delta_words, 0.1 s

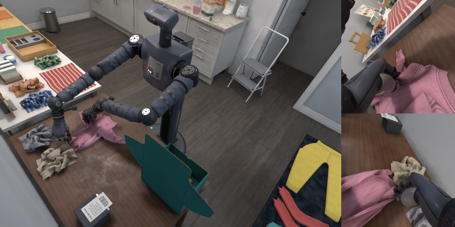R -494 1022 742, 17 98 13, 5 12 -99, 0, tips 16 39 125, 22 52 126, 4 47 125, -13 47 121, -28 49 109. L -400 1020 887, -7 99 -14, 89 0 -47, 0, tips 15 -41 125, 22 -56 127, 3 -51 127, -13 -47 122, -28 -49 109. Base. Camera 1057, 8 71 70, 99 -11 0

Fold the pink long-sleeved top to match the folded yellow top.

R left 4 up 1 away 3 cw 1t506543474i496473486m501489493r500500500l500500500 L left 5 up 1 away 6 cw 1 open 1t505457474i497527487m502514492r500499500l500499500 B500500500
